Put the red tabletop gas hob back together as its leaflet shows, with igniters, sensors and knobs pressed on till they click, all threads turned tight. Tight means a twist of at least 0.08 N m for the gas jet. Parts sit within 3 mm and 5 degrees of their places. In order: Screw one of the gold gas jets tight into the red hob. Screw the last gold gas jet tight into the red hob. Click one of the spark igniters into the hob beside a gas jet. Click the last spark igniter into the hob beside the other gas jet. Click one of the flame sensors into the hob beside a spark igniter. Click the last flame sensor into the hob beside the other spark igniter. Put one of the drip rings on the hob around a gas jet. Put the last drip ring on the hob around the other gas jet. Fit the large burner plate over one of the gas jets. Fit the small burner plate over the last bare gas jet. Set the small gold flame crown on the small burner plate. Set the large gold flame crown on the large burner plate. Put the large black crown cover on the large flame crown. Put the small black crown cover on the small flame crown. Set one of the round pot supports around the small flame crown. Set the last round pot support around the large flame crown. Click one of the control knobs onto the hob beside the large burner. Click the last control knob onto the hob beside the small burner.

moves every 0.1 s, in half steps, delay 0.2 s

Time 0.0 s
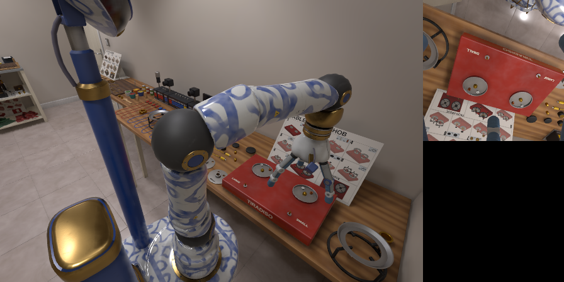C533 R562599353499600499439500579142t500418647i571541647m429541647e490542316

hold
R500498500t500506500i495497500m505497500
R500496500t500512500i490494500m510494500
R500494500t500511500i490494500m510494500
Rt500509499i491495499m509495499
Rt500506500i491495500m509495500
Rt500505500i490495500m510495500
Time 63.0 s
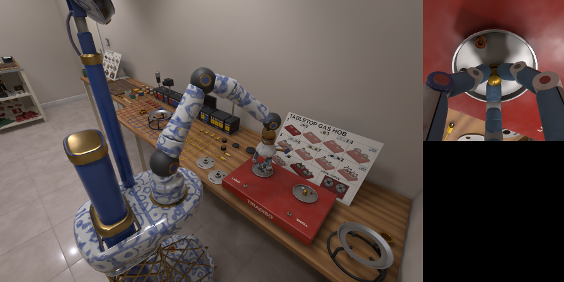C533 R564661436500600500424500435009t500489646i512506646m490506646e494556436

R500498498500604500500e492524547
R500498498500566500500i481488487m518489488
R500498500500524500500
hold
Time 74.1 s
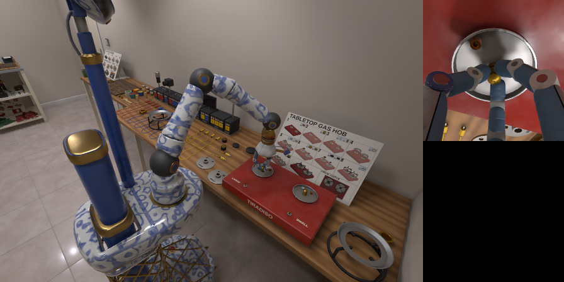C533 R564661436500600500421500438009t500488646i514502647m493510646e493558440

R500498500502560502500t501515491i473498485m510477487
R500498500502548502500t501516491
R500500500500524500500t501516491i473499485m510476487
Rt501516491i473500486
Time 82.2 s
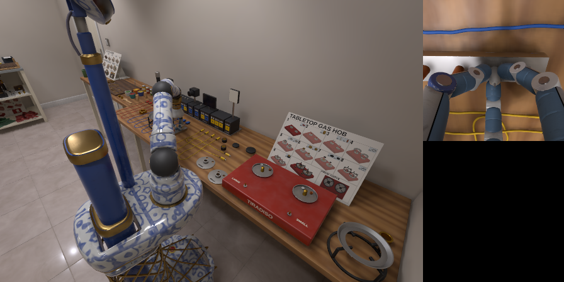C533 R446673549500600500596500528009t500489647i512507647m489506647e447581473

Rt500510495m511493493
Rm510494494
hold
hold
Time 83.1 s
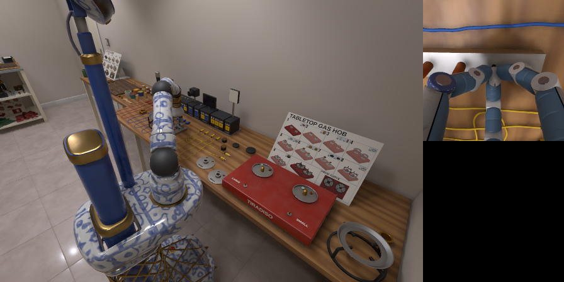C533 R446671549500600500596500529007t500490646i511506646m490506646e447579472

R578448433500458498500t500510495i487492492m512493493
R592462421498452500500t500511494i486491491m513492492
R597476416498448500500t500512493i484490490m515492491
R601488413498448498500
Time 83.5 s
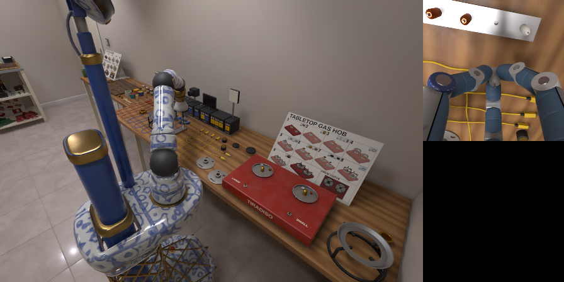C533 R455658542500600501590499543007t500490646i511506646m490506646e452566463

R601494411498448498500
R601498411498448498500t500512494
R601500411498448498500
R603500411498448498500
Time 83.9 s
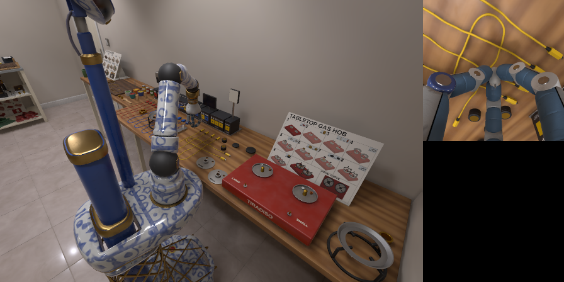C533 R478653522500600501565499576006t500490646i511506646m490506646e463555450

R603500411498448498500
R601500411498448498500
R601500411498448498500
R601500413498448498500
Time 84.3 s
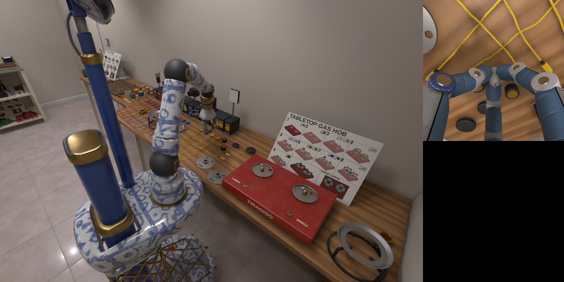C533 R496653506500600501537499593006t500490646i511506646m490506646e471549438

R601500413498448498500
R601500411498448498500
R601498411498448498500
R601498411498448498500
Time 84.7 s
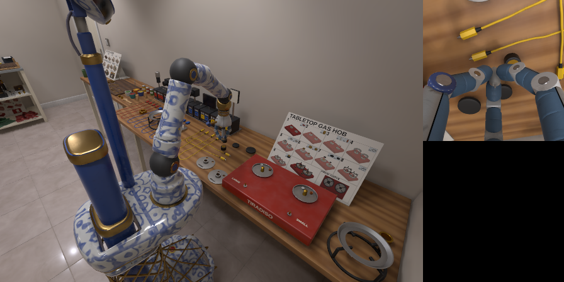C533 R520653486500600501495499600006t500490646i511506646m490506646e478547430

R599500414498448498500
R599500414498448498500
R597500416498450498500
R588500421498450498500
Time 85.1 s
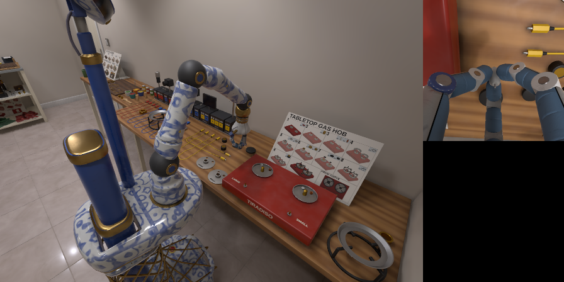C533 R541653467500600500459500591006t500490646i511506646m490506646e486548424

R576500433500450498500e536514485
R558500450500460498500
R539500464500474498500
R523500479500488498500
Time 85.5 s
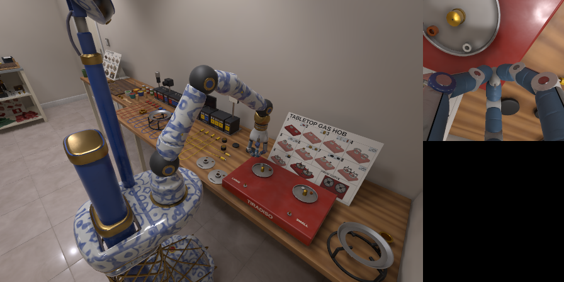C533 R560653451499600500429499570006t500490646i511506646m490506646e495551420

R511498490t500510495i486492491m511493493
R504498497t500508496i488493493m509494495
hold
hold
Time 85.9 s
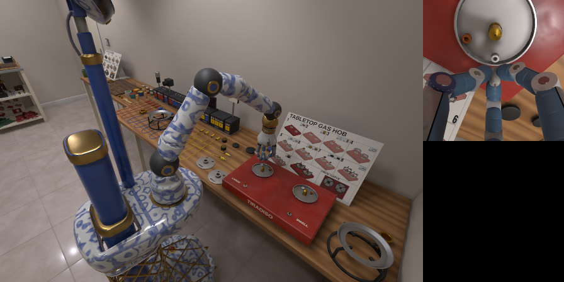C533 R566653446500600501421500561006t500490646i511506646m490506646e498552418

hold
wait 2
R498500500
hold
hold
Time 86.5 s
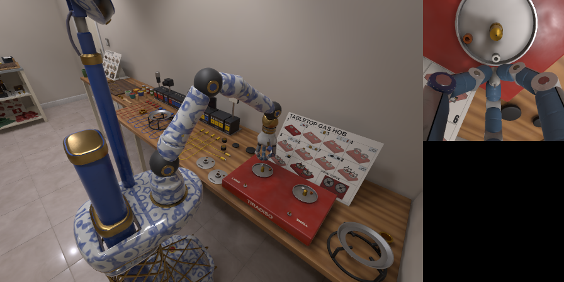C533 R566653446500600500421500561007t500490646i511506646m490506646e498552418

hold
R498514498
R497528496
R498528498
R500518498
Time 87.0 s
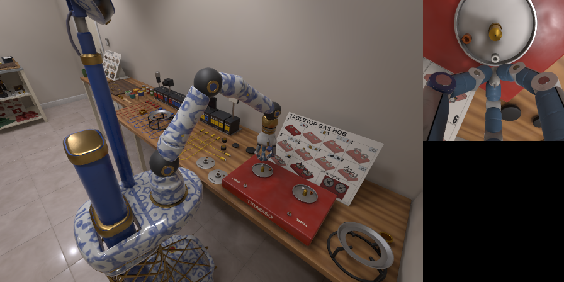C533 R565654446500600500421500561007t500490646i511506646m490506646e498552418

R500514500
R500514500
R500514500
R500514500
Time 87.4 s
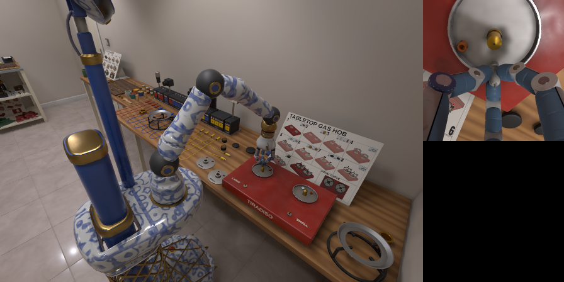C533 R565659446500600500421500561007t500490646i511506646m490506646e500553419

R500518500t500510495i487491492m511494493
R500522500t500511494i486491491m513493492
R500522500t500512494i485490491m514492492
R500518500t500512494i485491491m515492492
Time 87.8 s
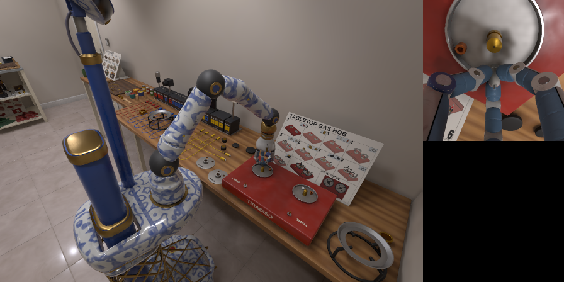C533 R565660446501600501421500561006t500490646i510506646m490505645e501554419

R500504500498500502500
R500492500
R500492500
Rt500510494i486492492m513493492
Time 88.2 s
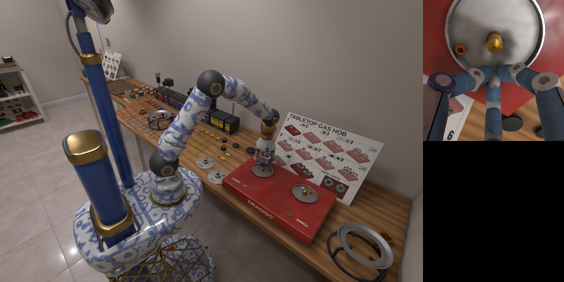C533 R565660446501600500421500561006t500490646i510506645m490506645e501554419

R498494500t500512494i485491491m514492491
Rt500512493i484490490m515491490
Rt500509495i488493493m512493493
R500498500t500503498i496498498m504498498
R500500498t500499500i500501500m500501500
Ri501501500m499501500
Rt500498500i502501500m499501500
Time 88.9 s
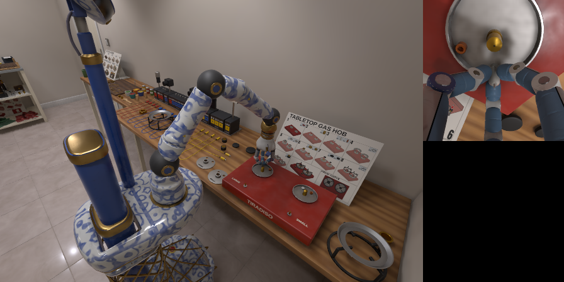C533 R565660446500600500421500561007t500489646i511506646m490505646e501554419

Rt500498500i502501500m498501500
Rt500494500i505502500m496503500
Ri503502500m495503500
Rm497502500
R500498500t500498500i502501500m498501500
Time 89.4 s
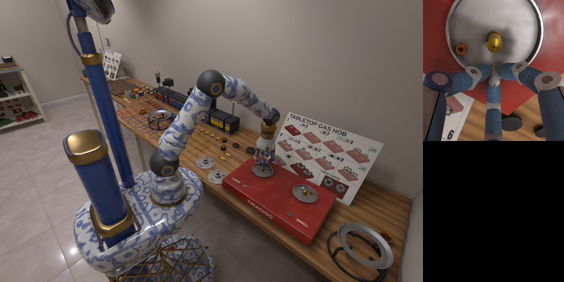C533 R565660446500600500421500561013t500487646i513508646m487507646e501554419

R500480500t500498500
R496462503
R484450514
R468448533
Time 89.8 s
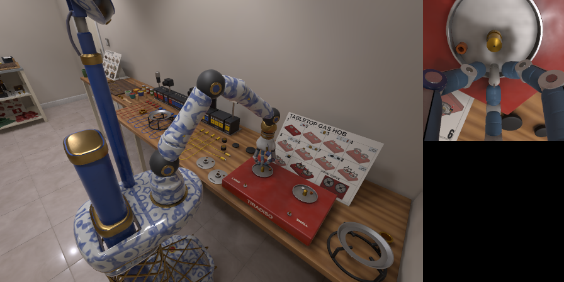C533 R565659446500600500421500561022t500481647i516510646m483510646e500553419

R445460556
R426478575
R417490586500502502500
R413494589
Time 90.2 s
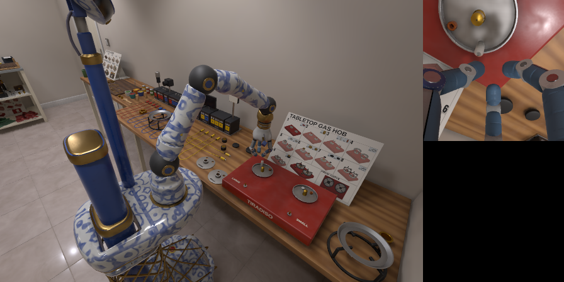C533 R559649452500600500421500561023t500480647i517510646m483510646e493550419

R411496589
R409498589502502500500
R410500591
R411500589500502502500
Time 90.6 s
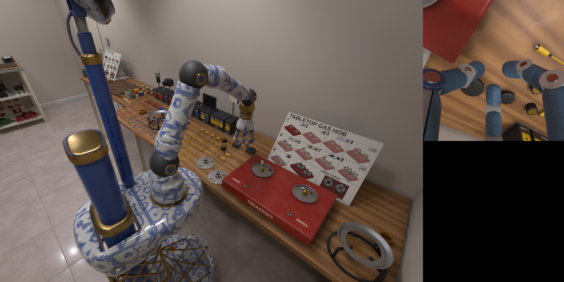C533 R541647470500600500422500562023t500480647i517510646m483510646e485547423

R411498589500502502500
R411500589
R410500591502502502500
R411500589
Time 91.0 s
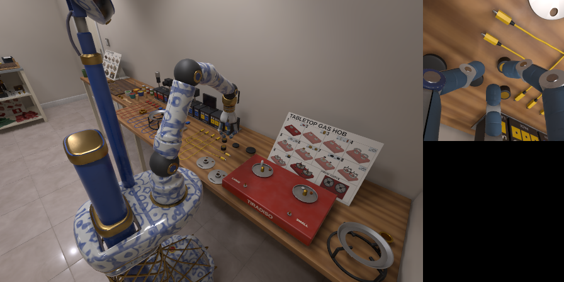C533 R522647489501600499423501563023t500480647i517510646m483510646e481547428

R411500589500502502500
R411500589e477520554
R411500589502502500500
R411498589502502500500
